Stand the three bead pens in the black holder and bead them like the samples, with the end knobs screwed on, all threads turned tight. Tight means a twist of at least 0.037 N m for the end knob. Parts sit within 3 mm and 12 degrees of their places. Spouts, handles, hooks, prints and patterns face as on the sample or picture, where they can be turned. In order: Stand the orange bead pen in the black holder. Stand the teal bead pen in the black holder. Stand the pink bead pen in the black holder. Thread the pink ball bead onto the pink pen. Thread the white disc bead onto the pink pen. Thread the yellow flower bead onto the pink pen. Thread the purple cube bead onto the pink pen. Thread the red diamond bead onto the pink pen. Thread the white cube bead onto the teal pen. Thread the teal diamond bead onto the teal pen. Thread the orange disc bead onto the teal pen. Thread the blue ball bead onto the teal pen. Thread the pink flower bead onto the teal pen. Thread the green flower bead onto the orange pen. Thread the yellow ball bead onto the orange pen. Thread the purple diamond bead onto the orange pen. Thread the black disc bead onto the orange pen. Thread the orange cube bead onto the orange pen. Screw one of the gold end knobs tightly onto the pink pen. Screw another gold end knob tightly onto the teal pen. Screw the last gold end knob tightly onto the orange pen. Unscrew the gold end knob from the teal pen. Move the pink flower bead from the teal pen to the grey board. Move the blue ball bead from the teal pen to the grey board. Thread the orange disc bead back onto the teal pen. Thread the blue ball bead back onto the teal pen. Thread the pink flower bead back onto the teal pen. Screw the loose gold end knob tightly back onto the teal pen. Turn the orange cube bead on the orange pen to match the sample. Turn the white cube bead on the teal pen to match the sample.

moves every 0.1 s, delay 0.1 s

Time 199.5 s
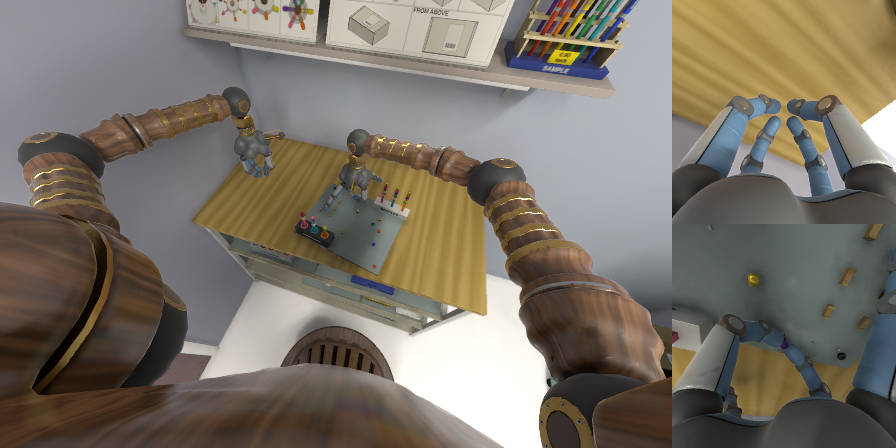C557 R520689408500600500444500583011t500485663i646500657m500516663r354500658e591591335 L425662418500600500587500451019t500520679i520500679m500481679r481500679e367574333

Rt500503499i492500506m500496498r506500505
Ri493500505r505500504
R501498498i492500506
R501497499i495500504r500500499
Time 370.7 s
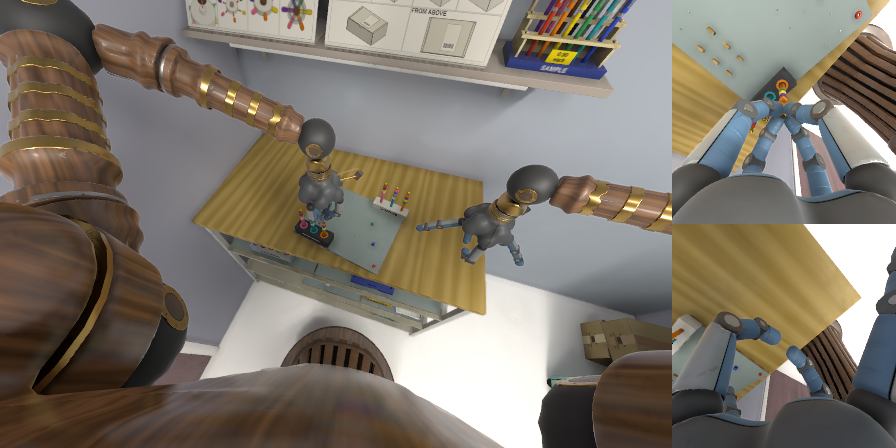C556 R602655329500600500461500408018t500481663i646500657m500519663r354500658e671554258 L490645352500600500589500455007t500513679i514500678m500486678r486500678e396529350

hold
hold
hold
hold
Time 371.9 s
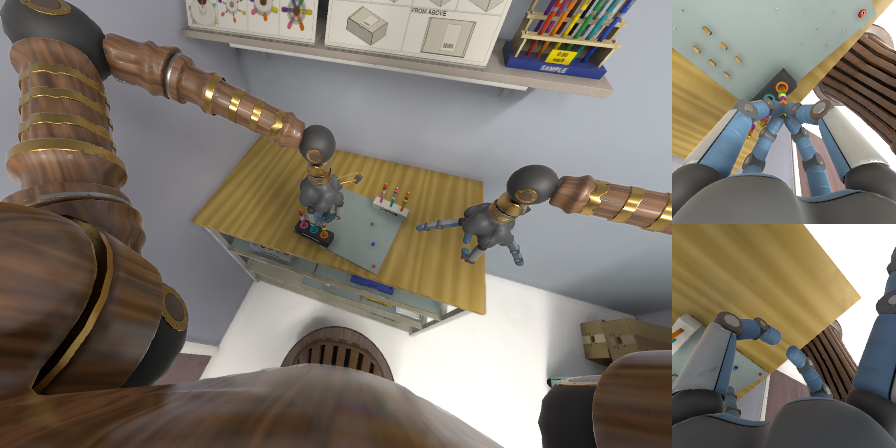C556 R602655329500600500461500408018t500481663i646500657m500519663r354500658e671554258 L490650352500600500589500455007t500513679i514500679m500486678r487500678e397533352

L499506499
L499503498
L499502498
hold
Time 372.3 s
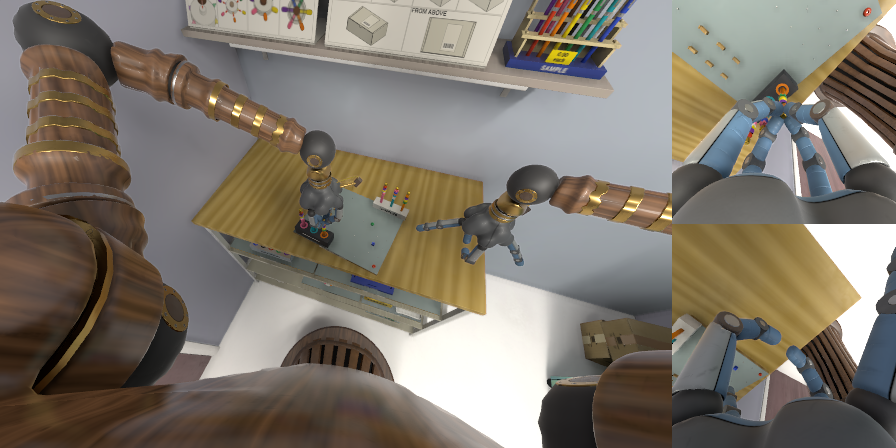C556 R602655329500600500461500408018t500481663i646500657m500519663r354500658e671554258 L490652352500600500589500455007t500513679i514500679m500486678r487500678e397535352

L499501499
L498502500
hold
hold
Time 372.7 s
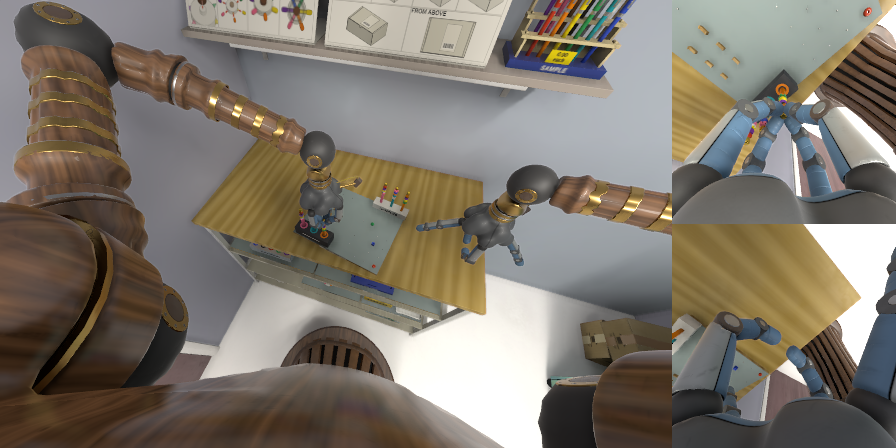C556 R602655329499600500460500408018t500481663i646500657m500519663r354500658e671554258 L490652353500600500589500455007t500513679i514500679m500486678r487501678e397535352

hold
L499502499
hold
L499502499500512500500t500494497i493500497m499508496r506500497e502499501
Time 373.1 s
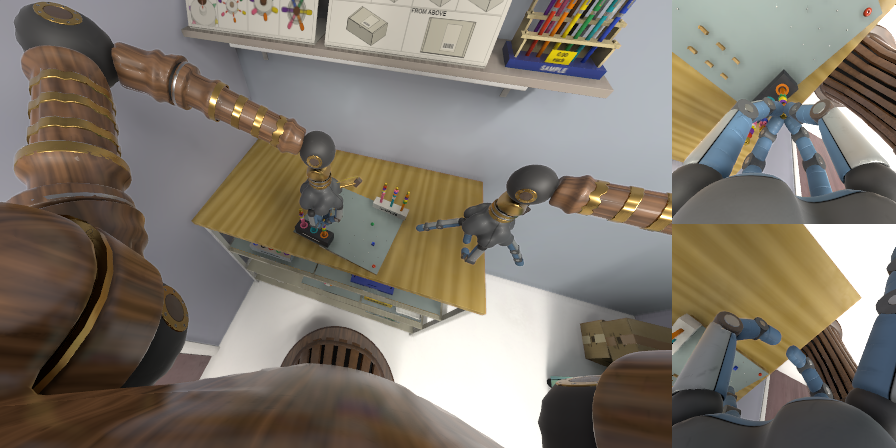C556 R602655329499600500461500408018t500481663i646500657m500519663r354500658e671554258 L490652353500600500589500455007t500513679i514500679m500486678r487501678e397535353

L498501499500532500500i493500496
L498501499500544500500e501500500
L498502500500546500500
L499502500500547500500e501499501
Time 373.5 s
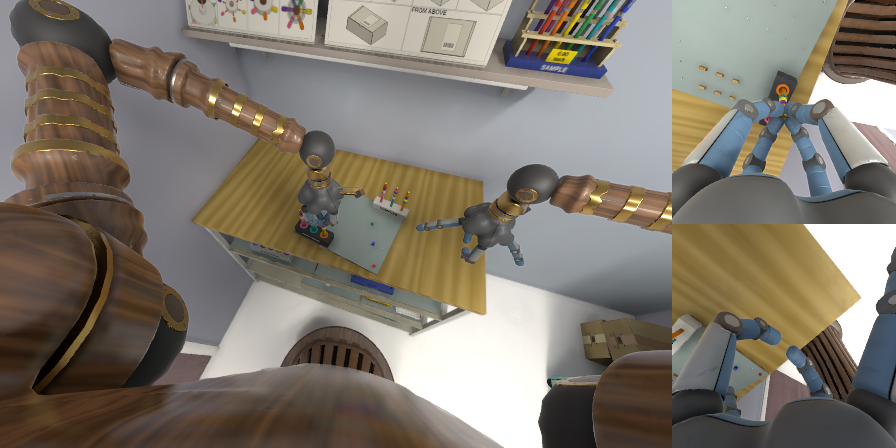C556 R601655329499600500461500408018t500481663i646500657m500519663r354500658e671554258 L490652353500600500549500413007t500513679i514500678m500486678r487501678e397533352

L499501499499547500500
L498501499500547500500e502501501
L498502499500547500500
L498501499500547500500e503502501
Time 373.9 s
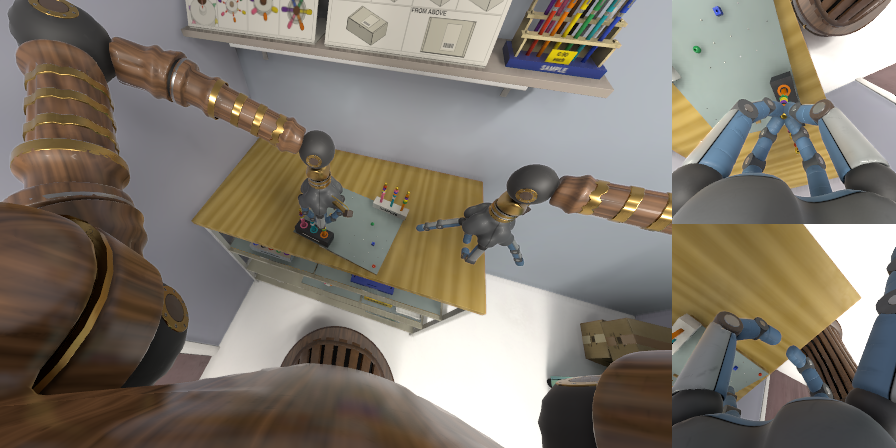C556 R602655329499600500460500408018t500481663i646500657m500519663r354500658e671554258 L490653353500600500479500402007t500513679i514500678m500486678r487501678e398533352

L498501500500547500500
L499502500500547500500e502500501
L499501499500547500500
L498501499500547500500e503501501
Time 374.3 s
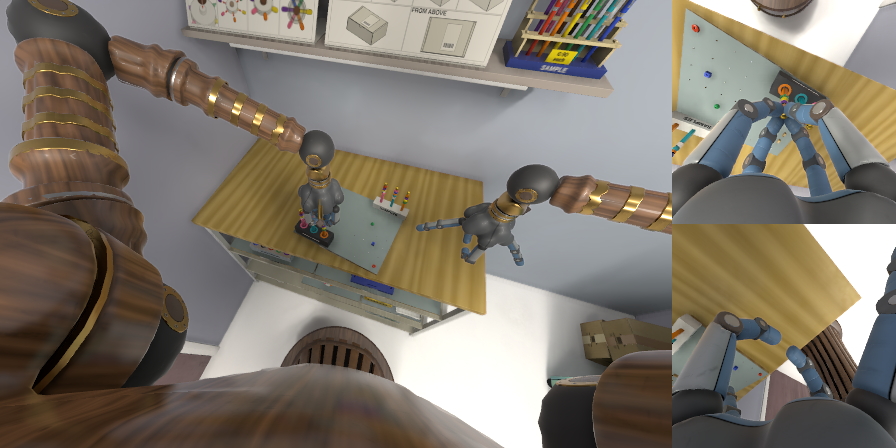C556 R602655329500600500461500408018t500481663i646500657m500519663r354500658e671554258 L490652353500600500420500440007t500513679i514500678m500486678r487501678e398532352

L498502499500547500500
L499501499500547500500e502501501
L498501500500547500500t500493497m501509496r507500497
L498501500500547500500e502500501
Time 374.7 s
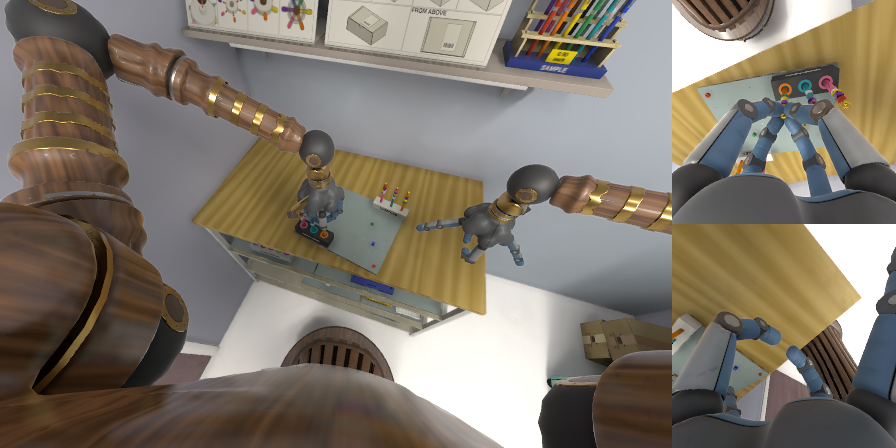C556 R601655329499600500461500408018t500481663i646500657m500519663r354500658e671554258 L490652353500600500400500508007t500513679i514500678m500486678r487500678e398532352

L499501499500547500500
L499502499500547500500e501500501
L498502499500547500500
L498501500500547500500e501501501
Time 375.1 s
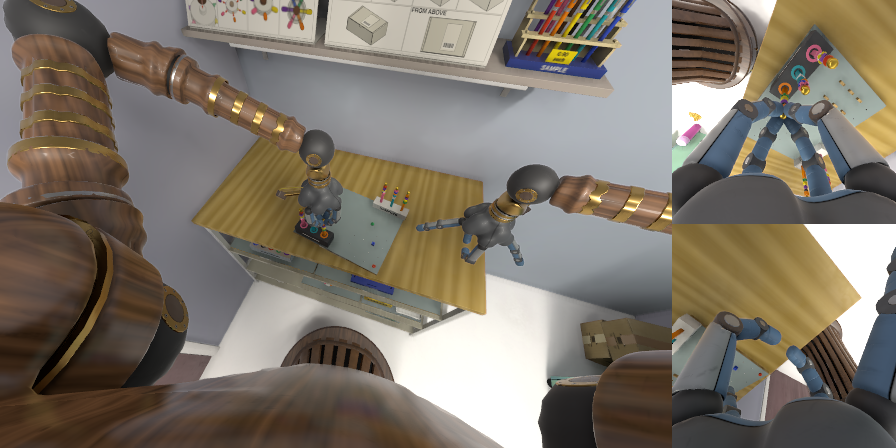C556 R601655329499600500461500408018t500481663i646500657m500519663r354500658e671554258 L490652353500600500431500572007t500512679i514500678m500486679r487500678e398531352

L498501500500547500500
L498502499500547500500e501500501
L498502499500547500500t500494496m500510494
L498501499500547500500e501502501
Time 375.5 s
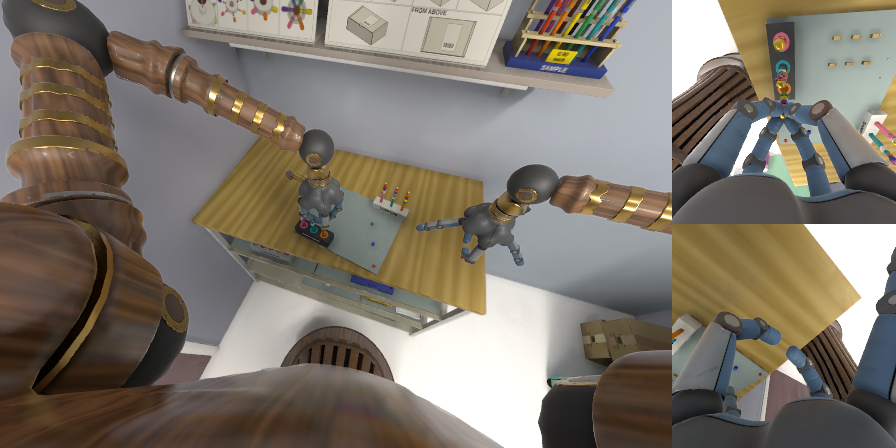C556 R602655329499600500461500408018t500481663i646500657m500519663r354500658e671554258 L490652353500600500496500600007t500512679i514500678m500486679r487500678e399531352

L498501499500547500500
L499502499500547500500e501502502
L499501499500547499500e503501501
L498501500500546499500
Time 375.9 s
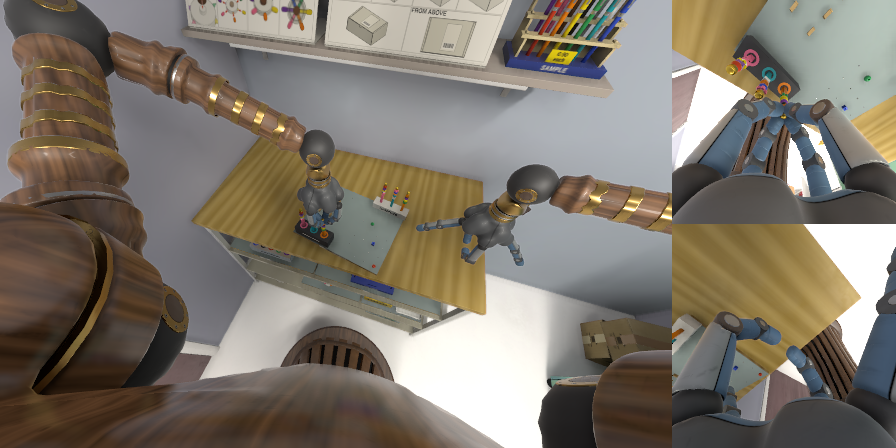C556 R602655329499600500460500408018t500481663i646500657m500519663r354500658e671554258 L490653353500600500563500578007t500513678i514500678m500486678r487500678e399530352

L498501500500531500500
L498501499501512500500
hold
L498501499500500500500
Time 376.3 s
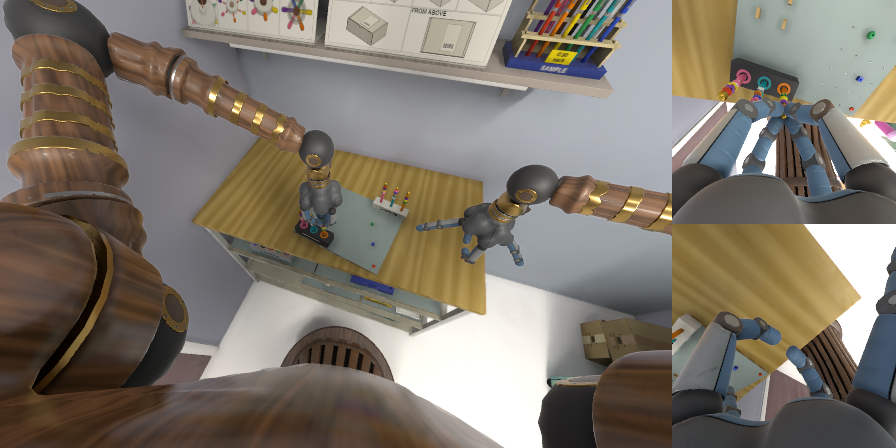C556 R602655329499600500460500408018t500481663i646500657m500519663r354500658e671554258 L490653353500600500582500557007t500513678i514500678m500486678r487500678e398531352

hold
hold
hold
R499499499
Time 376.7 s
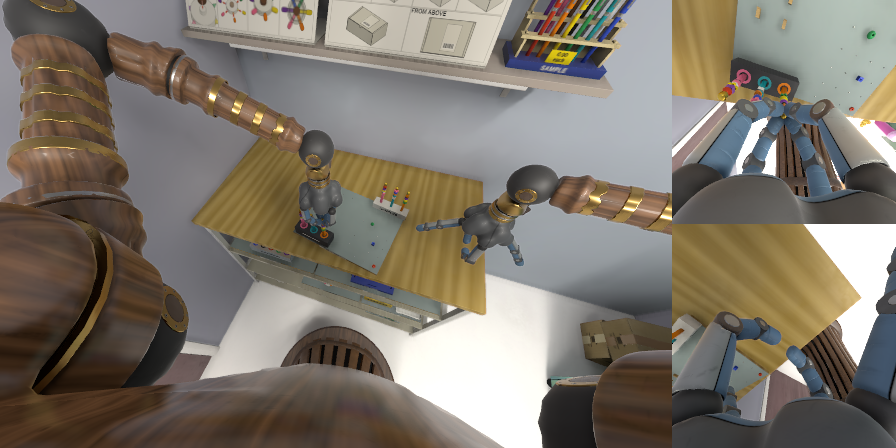C556 R602655329499600500461500408018t500481663i646500657m500519663r354500658e671554258 L490653353500600500582500558007t500513678i514500678m500486678r487500678e398531352

hold
hold
hold
hold
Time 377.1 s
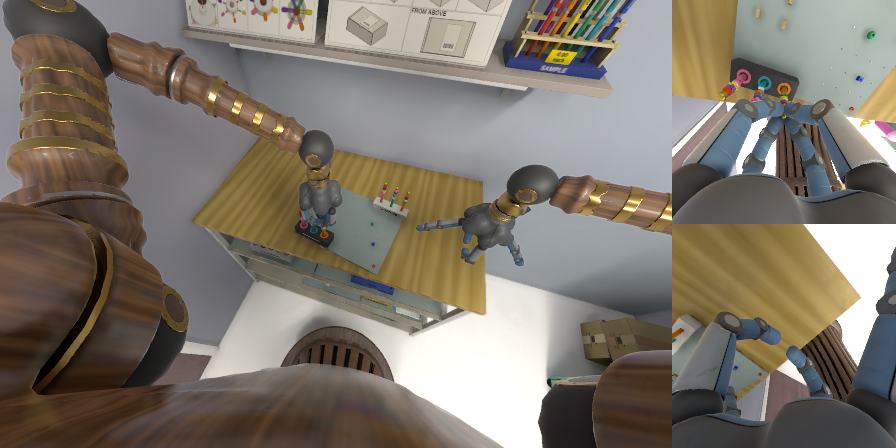C556 R602655329499600500461500408018t500481663i646500657m500519663r354500658e671554258 L490653353500600500582500558007t500513678i514500678m500486678r487500678e398531352

hold
hold
hold
hold
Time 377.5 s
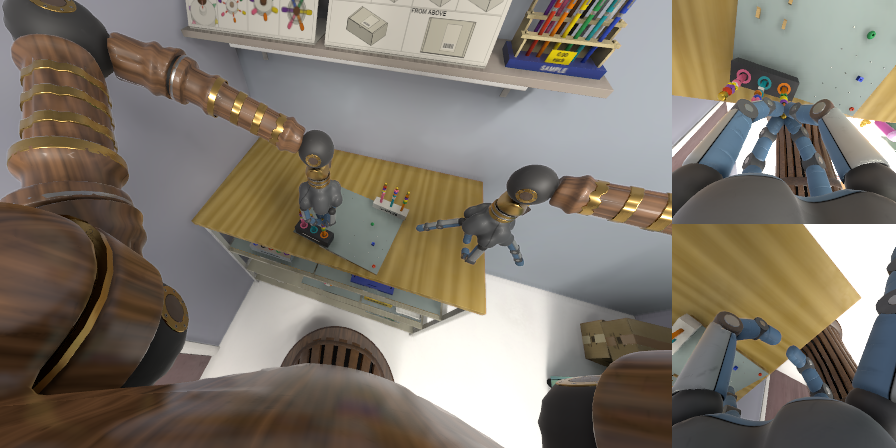C556 R602655329499600500461500408018t500481663i646500657m500519663r354500658e671554258 L490653353500600500582500558007t500513678i514500678m500486678r487500678e398531352

hold
hold
Li494500497m499509495r507501496
hold
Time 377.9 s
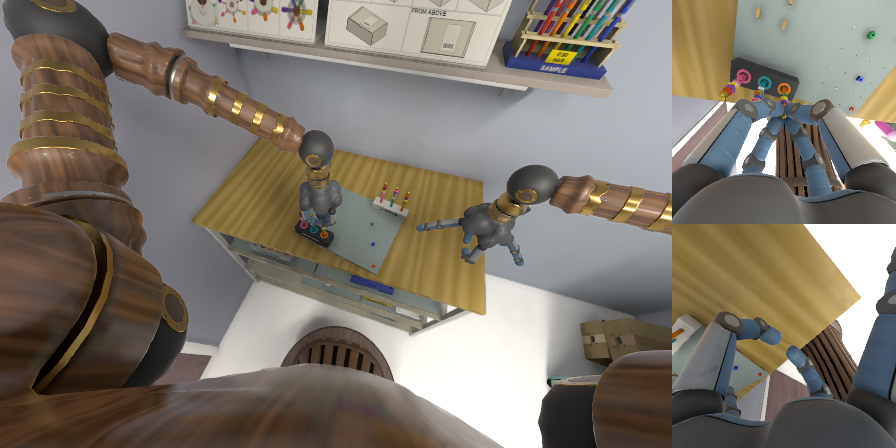C556 R602655329499600500461500408018t500481663i646500657m500519663r354500658e671554258 L490653353500600500582500558007t500513678i514500678m500486678r487500678e398531352

hold
hold
hold
hold
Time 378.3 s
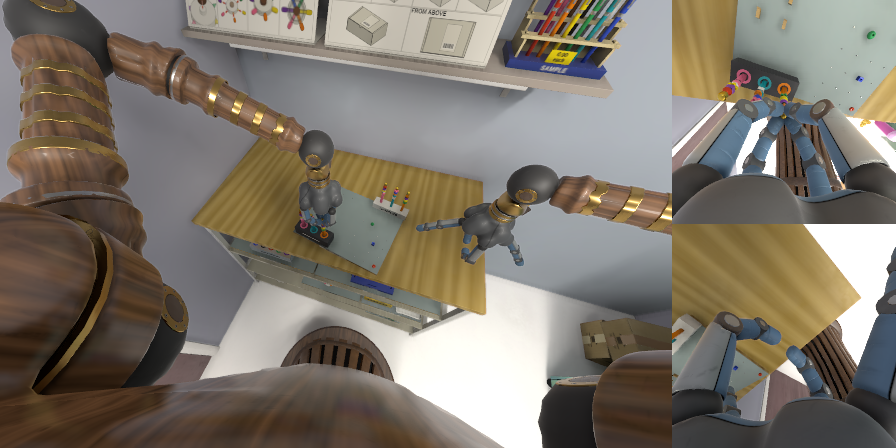C556 R602655329499600500461500408018t500481663i646500657m500519663r354500658e671554258 L490653353500600500582500558007t500513678i514500678m500486678r487501678e398531352

L499500499
hold
hold
hold
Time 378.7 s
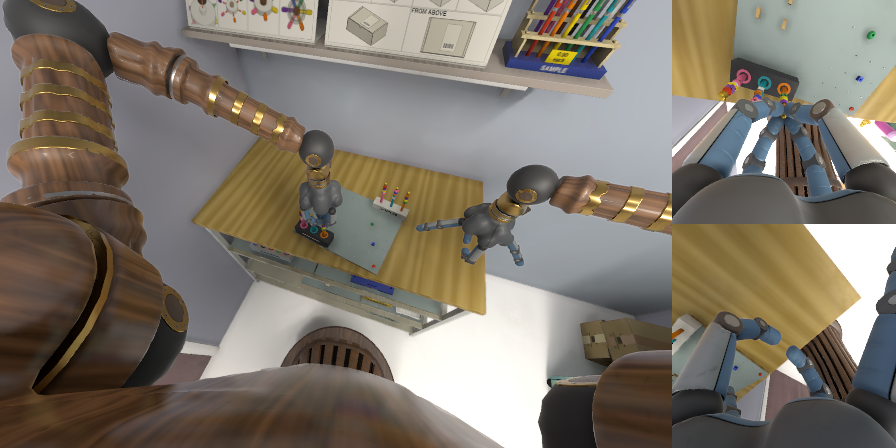C556 R602655329499600500461500408018t500481663i646500657m500519663r354500658e671554258 L490652353500600500582500558007t500513678i514500678m500486678r487501678e398531352

L499499499
hold
L499500499
hold
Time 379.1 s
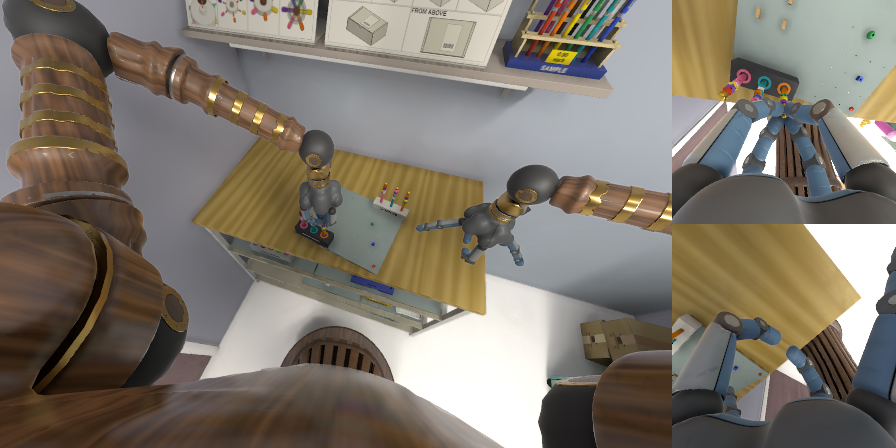C556 R602655329499600500461500408018t500481663i646500657m500519663r354500658e671554258 L490652353500600500582500558007t500513679i514500678m500486678r487501678e399531352

Lt501494497m500508496
Lt500497498i497500498m500504498r503500498
Lt500501500i501500500m500499500r499500500
hold
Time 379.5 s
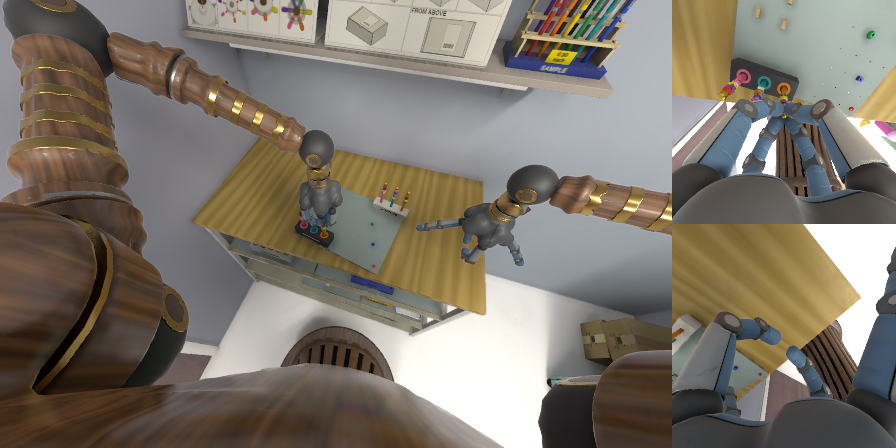C556 R602655329500600500461500408018t500481663i646500657m500519663r354500658e671554258 L490652353500600500582500558008t500514679i515500678m500486678r486501678e399531352

Lt500502500i502500500m500498500r498500500
Lt500502500i502500500m500498500r498500500
Lt500503500i503500500m500497500r497500500
Li502500500m500498500r498500500
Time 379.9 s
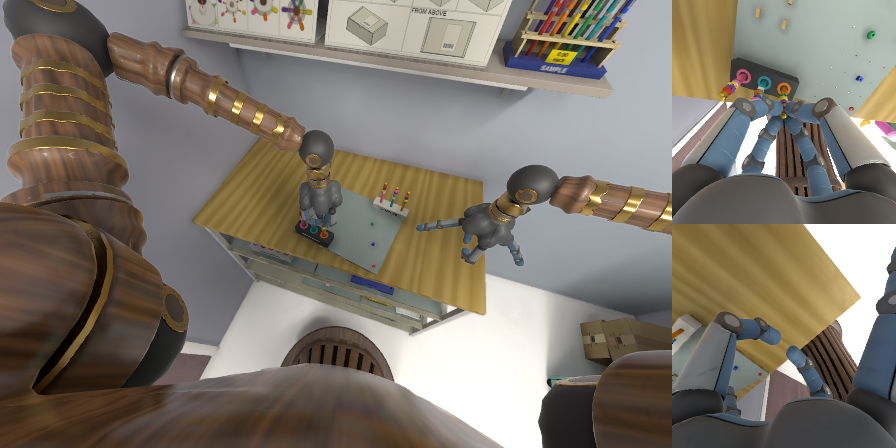C556 R602655329499600500461500408018t500481663i646500657m500519663r354500658e671554258 L490652353500600500582500558013t500516679i517500678m500483678r484501678e399531352

Lt500502500r498500500
L499500499500488500500
L498501499500469500500e500503501
L498501500500457500500
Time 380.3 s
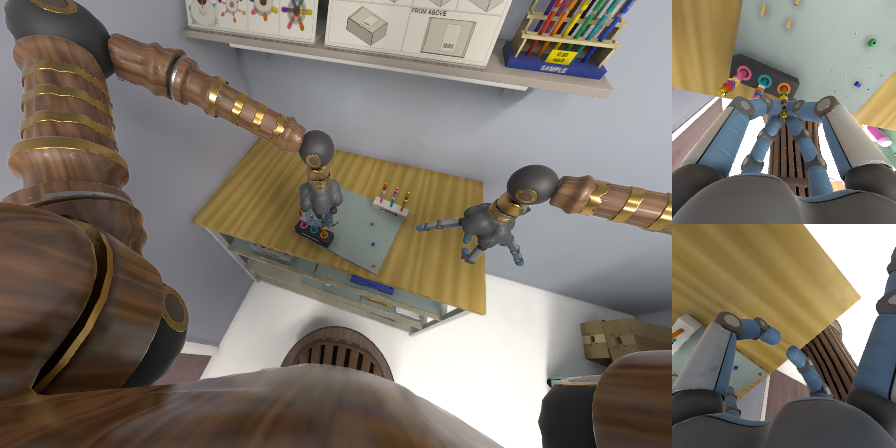C556 R602655329499600500461500408018t500481663i646500657m500519663r354500658e671554258 L490653353500600500567500575016t500518679i518500678m500482678r482501678e398531352

L499500500500454500500e501503501
L499500499500455500500
L499500499501455500500e501502501
L499500499501454500500
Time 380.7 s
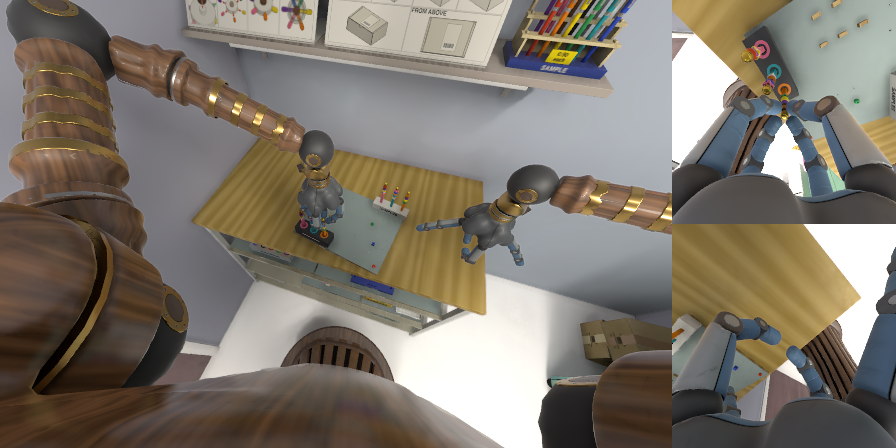C556 R602655329500600500461500408018t500481663i646500657m500519663r354500658e671554258 L490653353500600500502500600016t500518679i518500678m500482678r482501678e398532352

L499499498500455500500e501502501
L499499499500455500500
L499500499500454500500e501502501
L499500499500454500500
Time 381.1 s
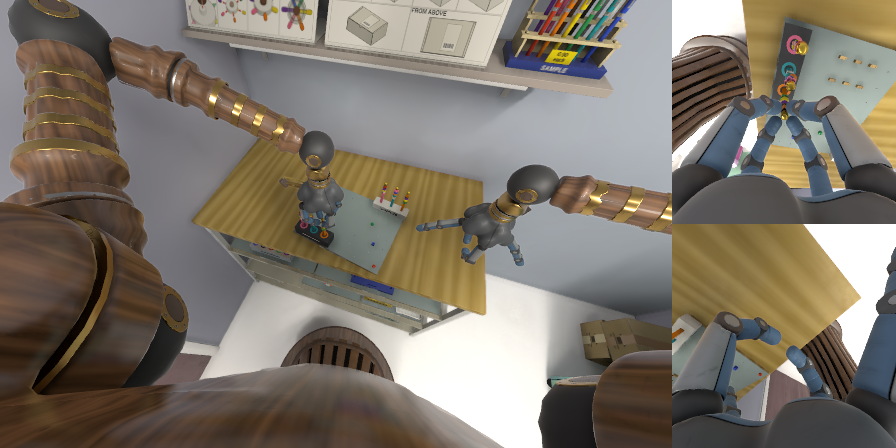C556 R602655329499600500461500408018t500481663i646500657m500519663r354500658e671554258 L490653353500600500436500577016t500518679i518500678m500482678r482501678e398533352

L499499499500455500500e501502501
L499500499500455500500
L499500499500455500500e500503501
L499500499500455500500
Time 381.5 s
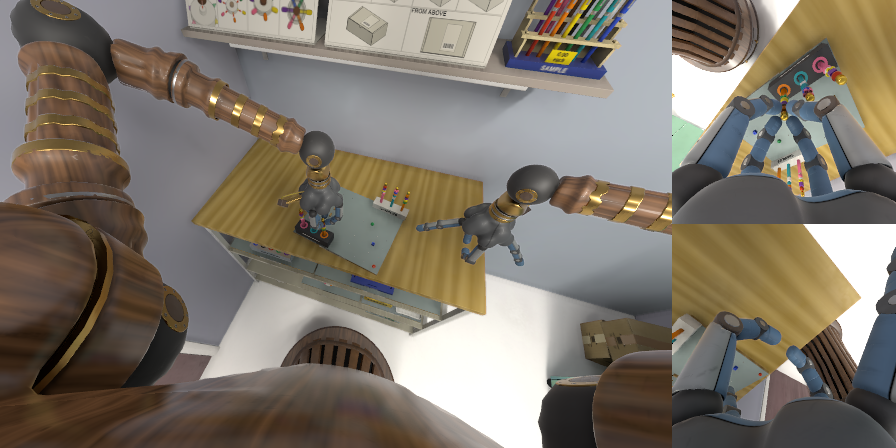C556 R602655329499600500460500408018t500481663i646500657m500519663r354500658e671554258 L490653353500600500402500518016t500518679i518500678m500482678r482501678e398533352

L499499499500455500500e500502501
L499499499500454500500
L499500499500454500500e500503501
L499500499500455500500
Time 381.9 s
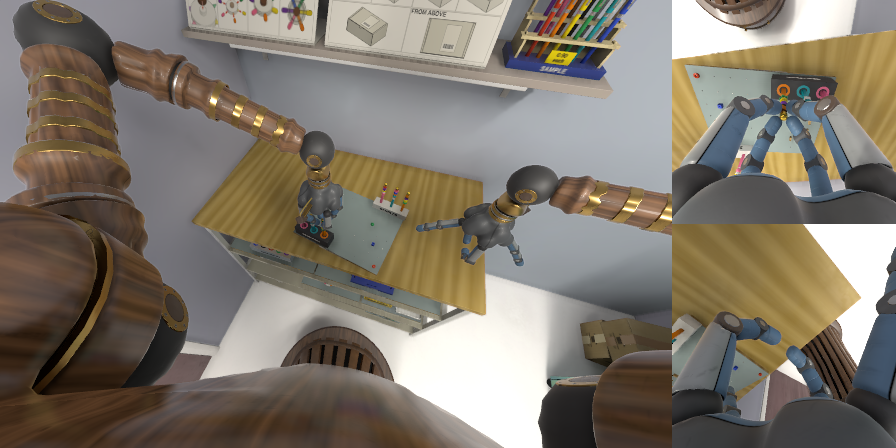C556 R602655329499600500460500408018t500481663i646500657m500519663r354500658e671554258 L489653353499600499414499449016t500518679i518500678m500482678r482501678e397534352

L499499500501455500500e499501500
L499500499501455500500
L500500499500455500500e500503501
L499499499500454499500
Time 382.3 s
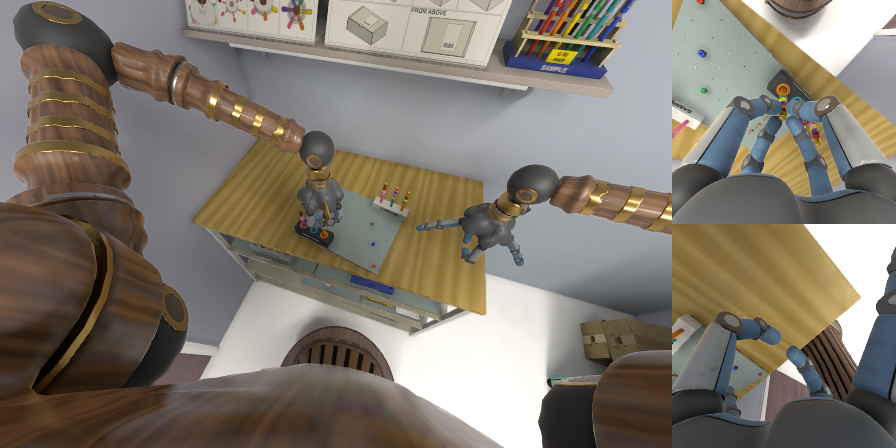C556 R602655329500600500461500408018t500481663i646500657m500519663r354500658e671554258 L490653353499600499467499406016t500518679i518500678m500482678r482501678e397535352

L499499499500454500500e500503501
L499500499500455500500m500499500
L499500499501455500500e501503501
L499500499501455500500
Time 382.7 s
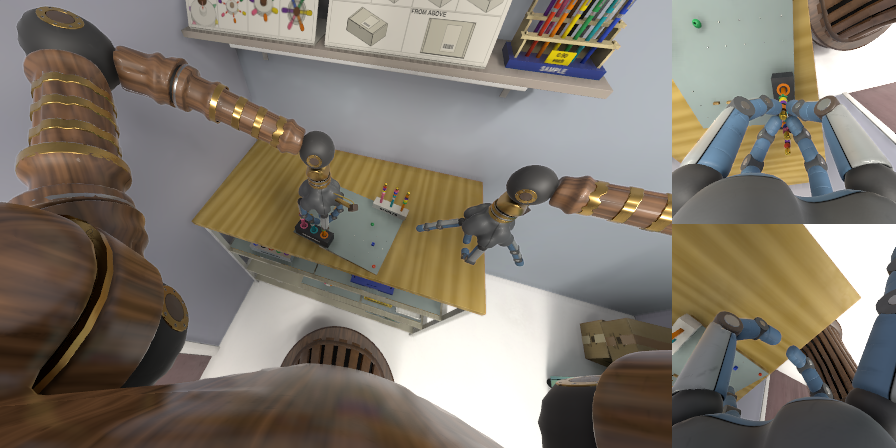C556 R602655329499600500460500408018t500481663i646500657m500519663r354500658e671554258 L490653353500600500537500407017t500518679i518500678m500482678r482501678e397536352

L499499499500455500500e498502500
L499500499500455499500
L499500499500463500500e500503501
L498499499500473500500t500498500i499500500m500501500
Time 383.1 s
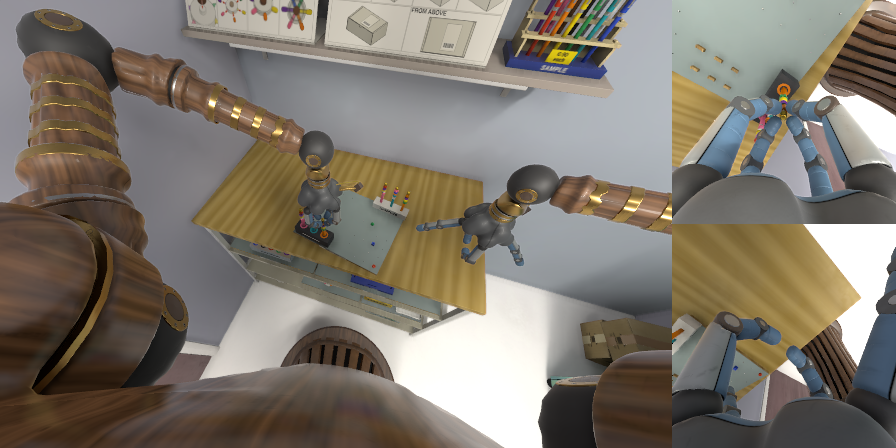C556 R602655329500600500461500408018t500481663i646500657m500519663r354500658e671554258 L490653353500600499586500449017t500518679i518500678m500481678r482501678e396537352

L499499499500483500500t500495500i496500500m500504500r504499500
L499500499500493500500
L499500499501512500500t500495500i495500500m500504500e503500501
L499500499501533500500t500499500i498500500r502500500
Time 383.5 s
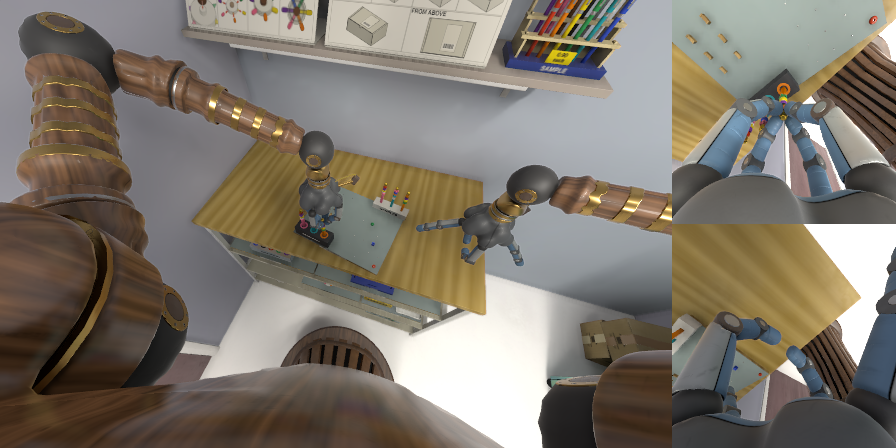C556 R602655329499600500460500408018t500481663i646500657m500519663r354500658e671554258 L490653353500600500589500455010t500514679i515500679m500484679r485500679e396537352

L499499499500544500500t500497498i496500497m500505497r504500498e501497500
L499500499499546500500t500495496i492500494m500509494r508500495
L499500499500546500500t500494496i492500495e502499501
L499499499500545500500i493500496m501507496
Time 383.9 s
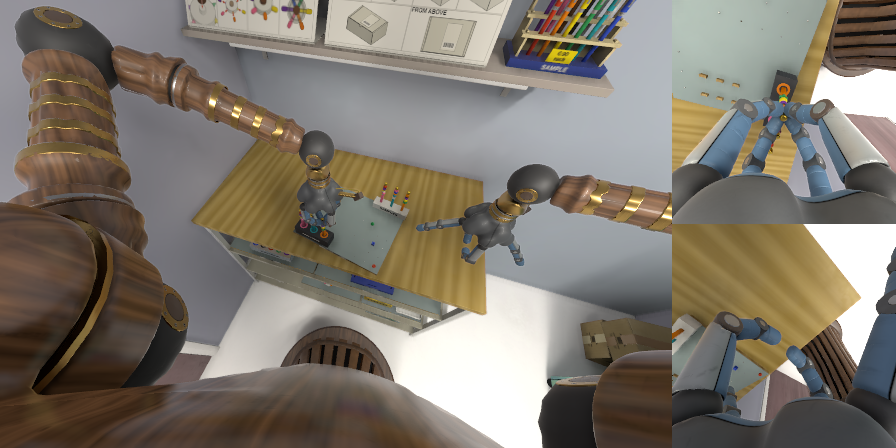C556 R602655329500600500461500408018t500481663i646500657m500519663r354500658e671554258 L490653353500600500540500408008t500513678i514500678m500486678r486500678e396536352

L499499499500545500500e502498501
L499500499500545500500
L499499499500546500500r506499497e503500501
L499499500500546500500e501497500
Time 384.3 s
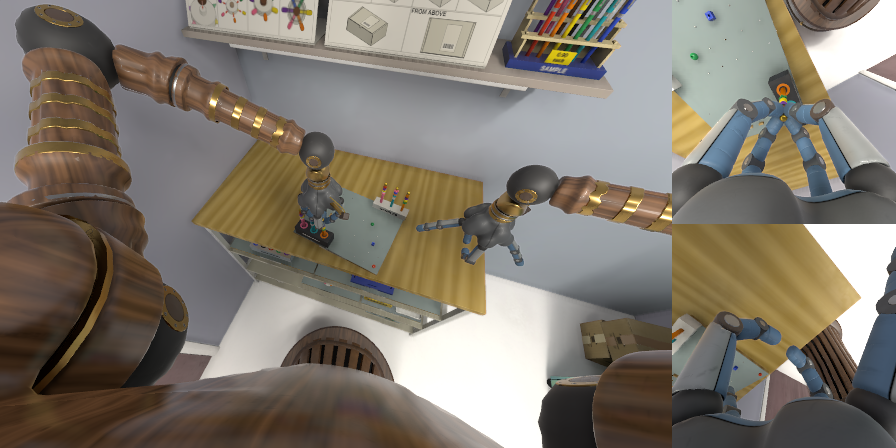C556 R602655329499600500460500408018t500481663i646500657m500519663r354500658e671554258 L490654353500600500471500404008t500513678i514500678m500485678r486500678e397535352

L499499500500545500500
L499500499499545500500e502500501
L499500499499545500500
L499499499500545500500e502499501
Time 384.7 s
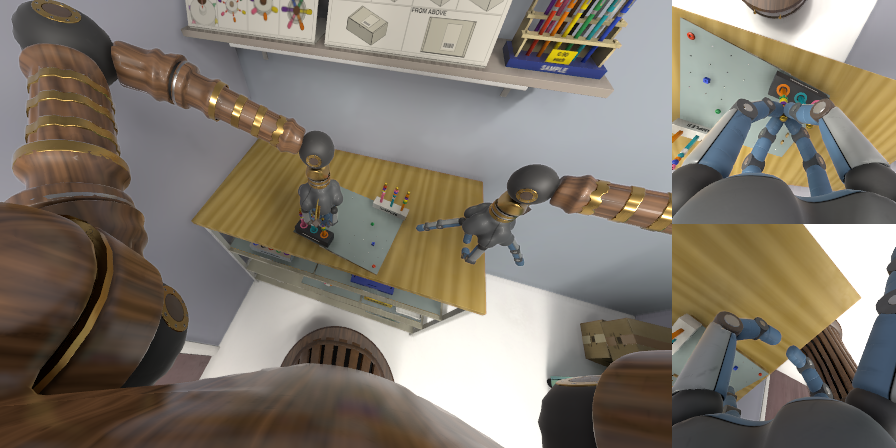C556 R602655329500600500461500408018t500481663i646500657m500519663r354500658e671554258 L489653353500600499416499446008t500513678i514500678m500485678r486500678e397534352

L499499499500546500500
L499500499500546500500e502499501
L499500499500545500500
L499499499500545500500e503500501
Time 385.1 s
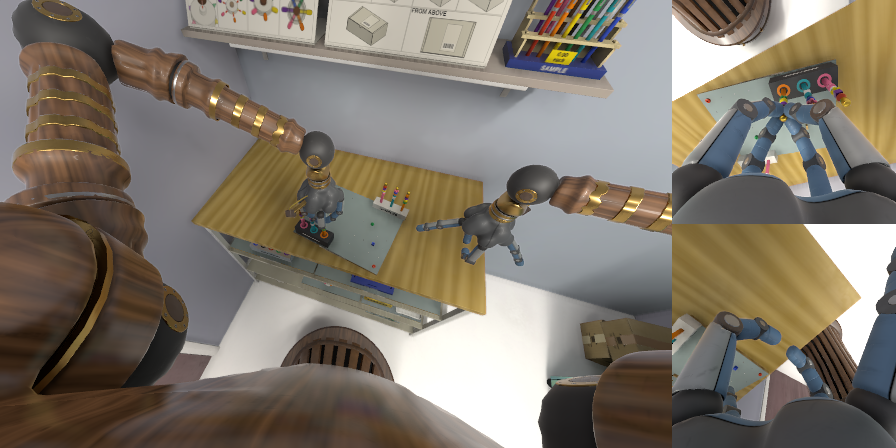C556 R602655329499600500460500408018t500481663i646500657m500519663r354500658e671554258 L490653353499600500401499514008t500513678i514500678m500485678r486500678e398534352

L499499499500545500500e503499501
L499500499500545500500
L499500499500546500500e502500501
L499499499500546499500
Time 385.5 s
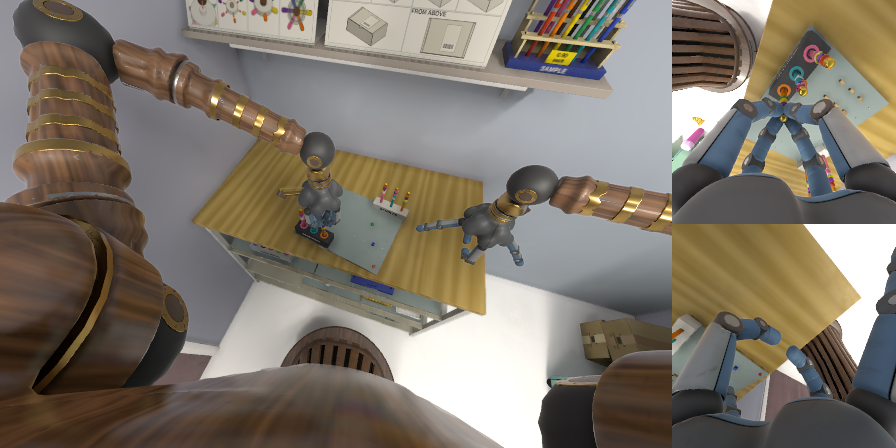C556 R602655329499600500460500408018t500481663i646500657m500519663r354500658e671554258 L490654353499600500434500575008t500513678i514500678m500485678r486500678e398533352

L499499499500545499500i494501497r507498496e500499499
L499500499500545500500
L499500499500545500500e503499501
L499499499500545500500
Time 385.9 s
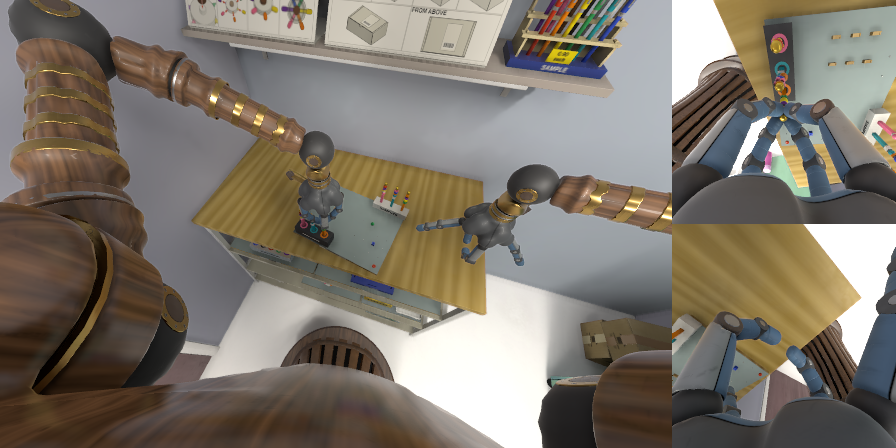C556 R602655329500600500461500408018t500481663i646500657m500519663r354500658e671554258 L490653353500600500498500600008t500513678i514500678m500485678r486500677e399532352

L499499499500546500500e501499501
L499500499500546500500
L499500499500545500500e501501501
L499499499500544499500e502500500
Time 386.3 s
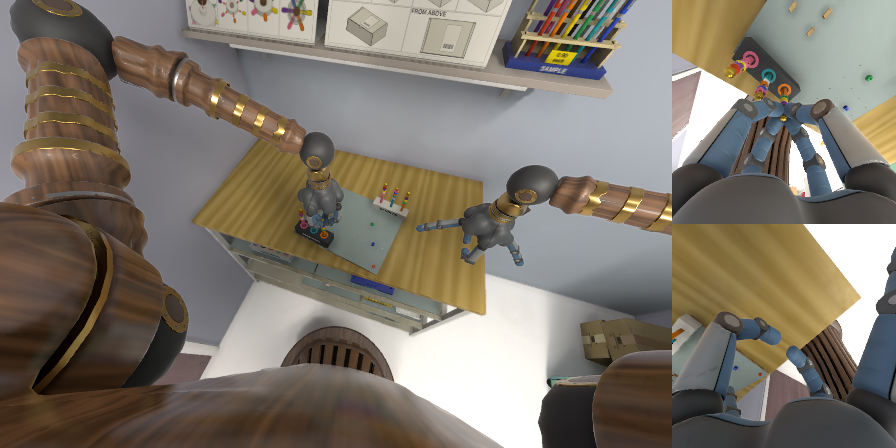C556 R602655329499600500460500408018t500481663i646500657m500519663r354500658e671554258 L490654353500600500564500577008t500513678i514500678m500485678r487500677e399532352

L499499499500530499500
L498499499500511500500
hold
hold
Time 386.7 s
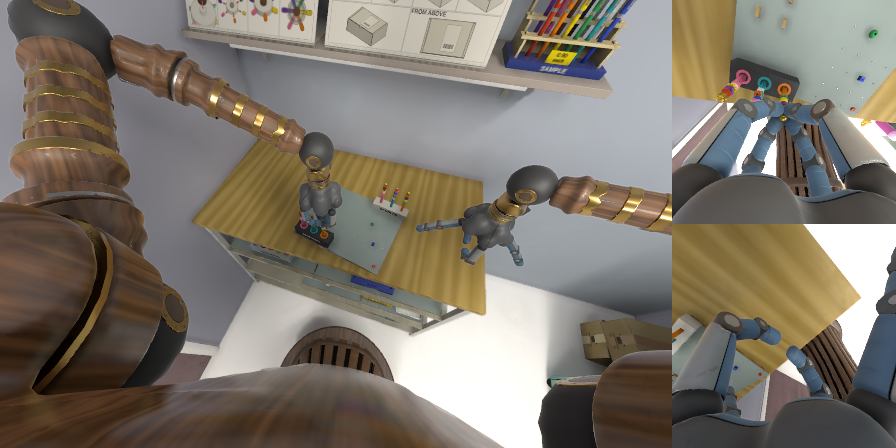C556 R602655329499600500460500408018t500481663i646500657m500519663r354500658e671554258 L490654353500600500582500557008t500512678i514500678m501485678r487500677e399532352

hold
Lt500496498m499508496r506499497
hold
hold
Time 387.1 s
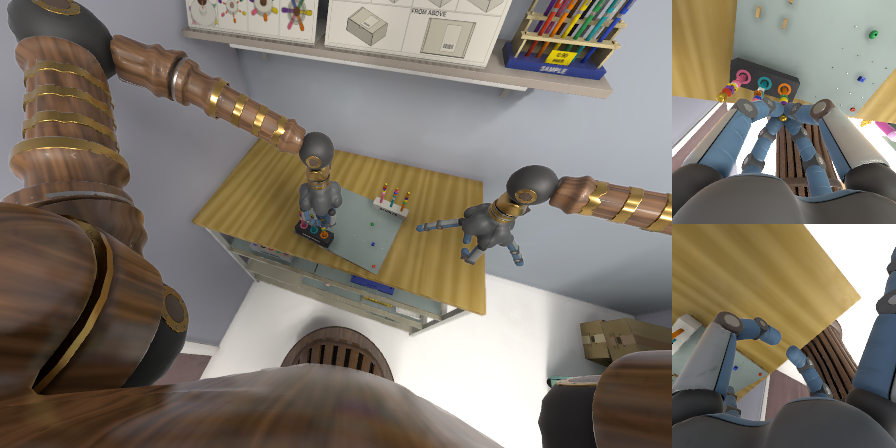C556 R602655329499600500460500408018t500481663i646500657m500519663r354500658e671554258 L490654353500600500582500558008t500513678i514500678m500485678r486500678e399532352

hold
hold
hold
hold
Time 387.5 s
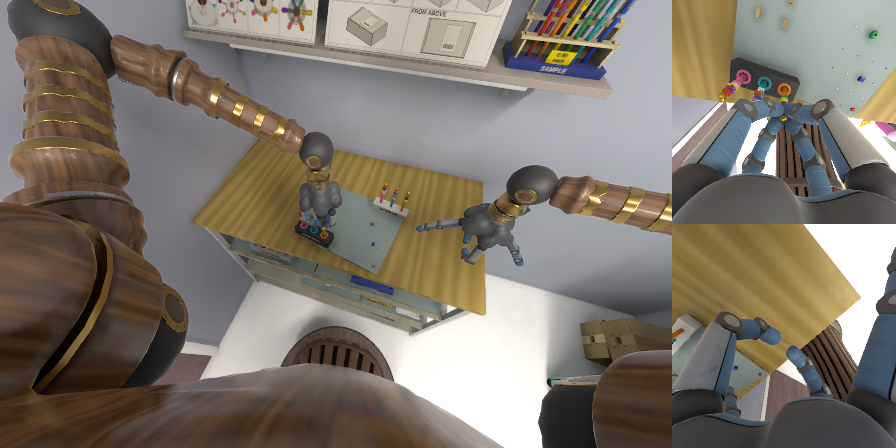C556 R602655329499600500461500408018t500481663i646500657m500519663r354500658e671554258 L490654353500600500582500558008t500513678i514501678m500485678r486500678e399532352

hold
hold
hold
hold
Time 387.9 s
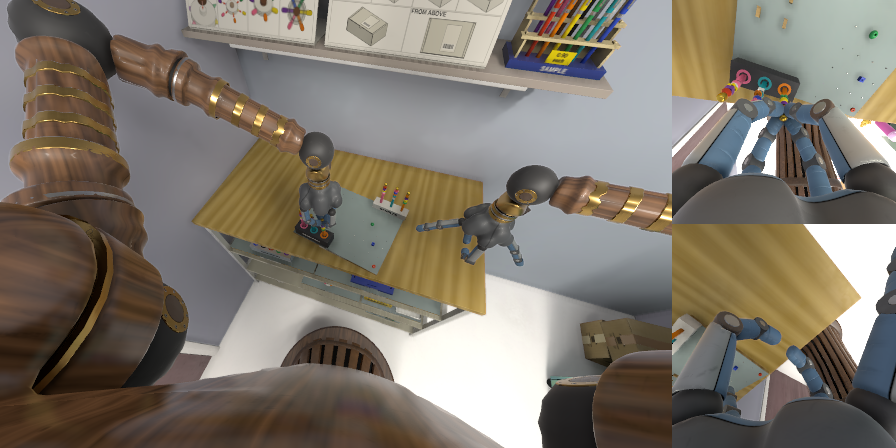C556 R602655329499600500461500408018t500481663i646500657m500519663r354500658e671554258 L490654353500600500582500558008t500513678i514501678m500485678r486500678e399532352

hold
hold
hold
hold
